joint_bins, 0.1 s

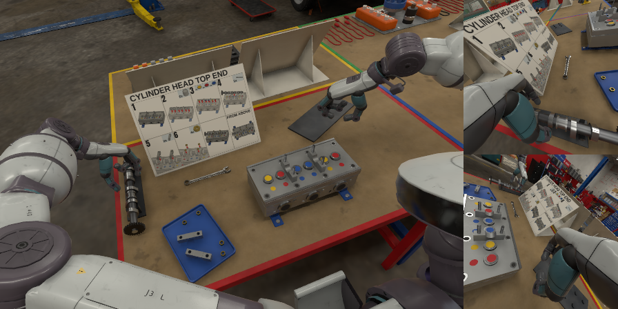R joints 147 63 -98 123 96 -59 15, 636 -161 160, 0 0 -100, 69 73 -1, 13, tips 24 35 134, 26 82 135, 9 55 92. L joints 160 58 -146 67 149 -73 -60, 748 547 72, -28 -3 -96, -57 81 15, 40, tips 22 -16 153, 21 -99 154, 8 -55 93. Torso joints 322. Base. Camera 98 337 752, 66 -16 -73, -33 -94 -9

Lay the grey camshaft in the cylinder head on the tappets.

128 128 128 128 128 128 128 29 128 128 128 128 128 128 128 128 128 125 128 131 126 127 121 118 87 128 128 128 128 128 128 128 128 128 128 128 128 128
